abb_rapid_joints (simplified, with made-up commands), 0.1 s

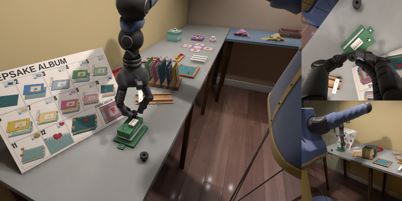R joints 105 16 -110 117 -70 6 148, 605 45 95, 0 -1 -100, 74 67 0, 22, tips 0 -23 177, 15 21 178, -15 22 178. Torso joints 660. Base. Camera 303 552 509, 36 -77 -54, -90 -43 1
MoveAbsJ [105.2,15.9,-109.8,117.0,-70.2,6.0,147.7], v10, fine, tool0;
g_MoveTo 21.9;
Set_thumb [0.0,-23.2,177.0];
Set_index [15.2,20.7,177.8];
Set_middle [-15.2,21.6,178.1];
Set_torso [660.3];
Set_base [0.0,0.0,0.0];

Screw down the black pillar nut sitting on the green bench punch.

MoveAbsJ [106.6,15.5,-111.6,116.8,-68.2,7.0,122.7], v80, fine, tool0;
g_MoveTo 26.8;
Set_thumb [0.0,-25.8,177.0];
Set_index [15.2,23.0,177.8];
Set_middle [-15.2,24.6,178.0];
Set_torso [662.0];
Set_base [-0.1,0.0,0.0];
